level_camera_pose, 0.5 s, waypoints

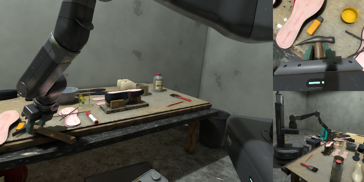R -392 302 571, -48 85 21, 40 0 91, 36. Camera 319, 1 24 97, 100 -3 0
R402576393452585521540500591036

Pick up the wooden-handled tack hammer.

R403571392452585521540500591000
